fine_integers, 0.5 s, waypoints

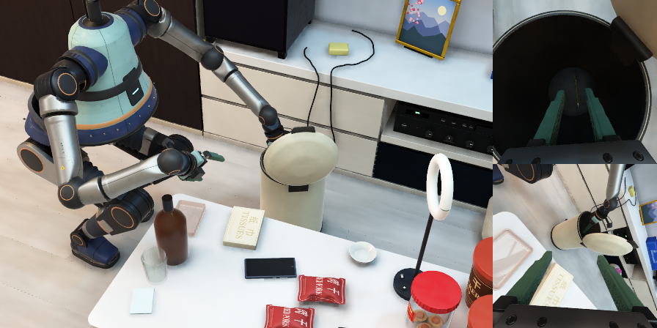R 450 -117 612, 10 74 -67, 58 50 64, 80. L 559 286 318, 40 -4 -91, -7 -100 1, 36. Camera 1120 -1350 1857, -31 69 -66, 92 40 -1
44952,-11698,61211,-8971,-25799,-11890,7993,55949,28551,31797,30468,-1101,6413,3559

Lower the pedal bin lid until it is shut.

44950,-11706,61212,-8971,-25800,-11889,7993,53572,25050,48360,29958,424,6426,3559
